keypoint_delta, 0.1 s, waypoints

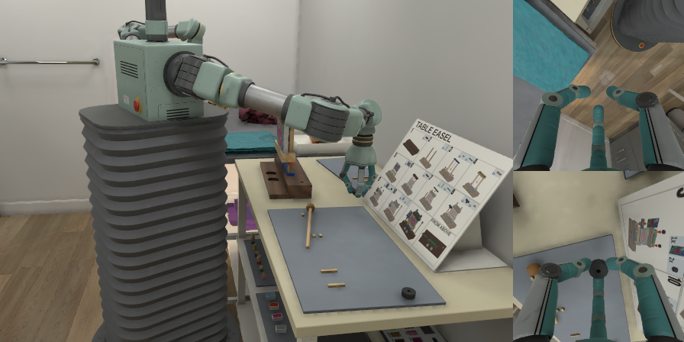R 320 497 1248, 0 100 0, 80 0 -60, 24, tips 0 -20 146, 18 10 146, -16 9 146. L -244 289 1797, 0 100 0, -19 0 -98, 29, tips 0 22 147, 19 -11 147, -20 -11 147. Base. Camera 571, 1 33 94, 100 -2 0

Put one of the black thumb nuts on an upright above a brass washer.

R500500500511501491488501508t500509496i487492494m512493494 L499500500502499503500499495t500500500i500500500m500500500 B495494522
